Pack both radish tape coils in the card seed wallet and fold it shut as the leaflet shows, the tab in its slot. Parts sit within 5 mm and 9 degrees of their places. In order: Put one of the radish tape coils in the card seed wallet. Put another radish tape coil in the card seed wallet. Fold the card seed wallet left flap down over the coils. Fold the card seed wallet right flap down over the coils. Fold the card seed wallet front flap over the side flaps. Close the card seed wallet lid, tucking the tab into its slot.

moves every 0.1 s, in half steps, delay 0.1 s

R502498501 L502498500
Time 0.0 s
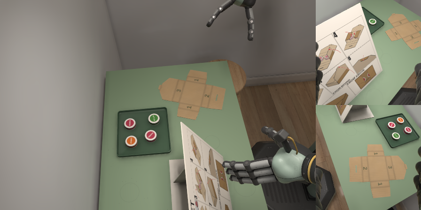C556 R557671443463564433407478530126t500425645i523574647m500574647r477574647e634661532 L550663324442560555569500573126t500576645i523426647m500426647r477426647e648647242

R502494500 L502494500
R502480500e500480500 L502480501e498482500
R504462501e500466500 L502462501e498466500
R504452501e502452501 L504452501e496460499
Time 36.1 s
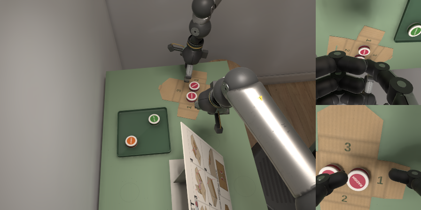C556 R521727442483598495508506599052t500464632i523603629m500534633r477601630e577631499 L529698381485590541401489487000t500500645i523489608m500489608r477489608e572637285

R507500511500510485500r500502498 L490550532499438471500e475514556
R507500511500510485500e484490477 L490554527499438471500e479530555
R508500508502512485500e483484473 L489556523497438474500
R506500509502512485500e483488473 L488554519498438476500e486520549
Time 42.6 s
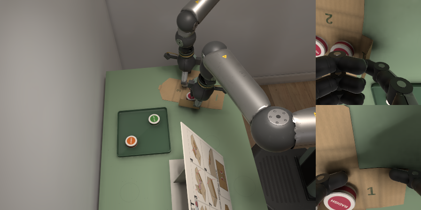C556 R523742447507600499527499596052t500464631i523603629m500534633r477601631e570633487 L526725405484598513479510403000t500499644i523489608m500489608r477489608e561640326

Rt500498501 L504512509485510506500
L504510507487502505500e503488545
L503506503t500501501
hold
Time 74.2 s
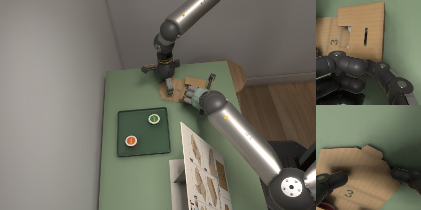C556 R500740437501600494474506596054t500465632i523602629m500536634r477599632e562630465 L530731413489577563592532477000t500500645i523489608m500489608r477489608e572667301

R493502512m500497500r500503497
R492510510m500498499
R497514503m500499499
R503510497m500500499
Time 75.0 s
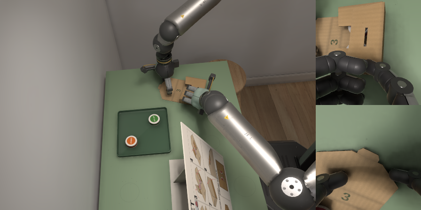C556 R499742438501600494474506596052t500464631i523602629m500534633r477603629e562631465 L530731413489577563592532477000t500500645i523489608m500489608r477489608e572667301

R504484501489500497500
R507470502484500496500
R509458502483502496500m500498500
R516452498484502496500
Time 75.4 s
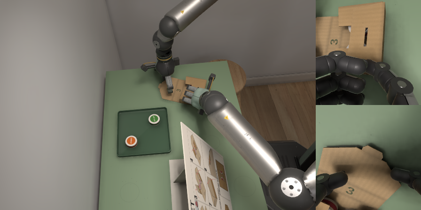C556 R500738437503599487474513596054t500464631i523602629m500536634r477603629e562629468 L530731413489577563592532477000t500500645i523489608m500489608r477489608e572667301

R522450496486500495500m500497499
R528456495
R533462492m500496499 Lt500510505
R536468489
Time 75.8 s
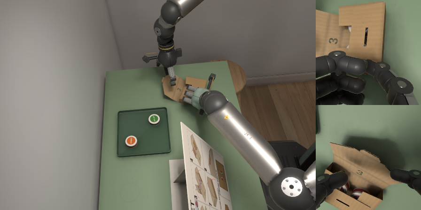C556 R504728437506597478475523594053t500465632i523602629m500535633r477603629e565623477 L530731413489577563592532477000t500500645i523489608m500489608r477489608e572667301

R538474488
R536484489500500500500
R530490490502500501500
R527494491504500501500
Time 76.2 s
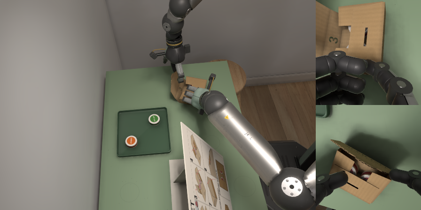C556 R512723435505598479475522594052t500465632i523602629m500534633r477603629e569618483 L530731413489577563592532477000t500500645i523489608m500489608r477489608e572667301

R525496492m500498501
R517498494502500500500
R510498498
hold
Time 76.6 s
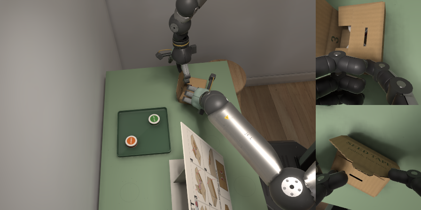C556 R516722433505598481474520595050t500465631i523602629m500533633r477603629e570617485 L530731413489577563592532477000t500500645i523489608m500489608r477489608e572667301

R500500500m500501500 Lt500511504
R485502504
R469506508
R464512511
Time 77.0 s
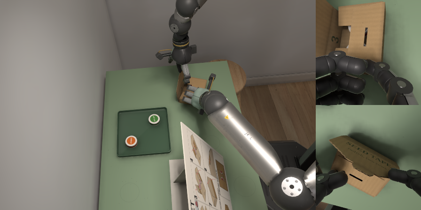C556 R515722433505598481474520595051t500464631i523602629m500533633r477603629e570617484 L530731413489577563592532477000t500500645i523489608m500489608r477489608e572667301

R462518512t500502498m500499498
R452522512504498501500t500502499i500499501m500498499r500499501
R445526512507496502500t500503499i500497503m500496499r500495504
R450526505500498502500i500495504r500494505 Lt500510505
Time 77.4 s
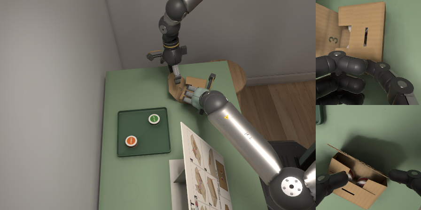C556 R506726436505598482474519595049t500466630i523602629m500532632r477602629e566621477 L530731413489577563592532477000t500500645i523489608m500489608r477489608e572667302

R459526502496500499500t500500499i500501499m500500498r500501499
R473520501494500500500t500499501m500502500
R488514501t500503499i500501500m500496498r500501499
R496508501498500500500t500500499i500502499m500499499r500502498
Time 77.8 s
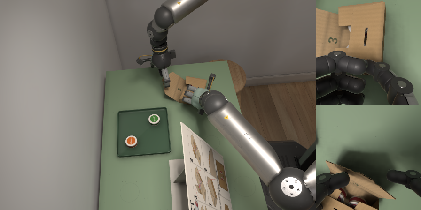C556 R497731437506598481473520594046t500467630i523601630m500531631r477600631e562627467 L530731413489577563592532477000t500500645i523489608m500489608r477489608e572667302

Rt500501499
hold
Lt500510504
Rt500504500m500498500
R502502500496502499500t500507500m500495500
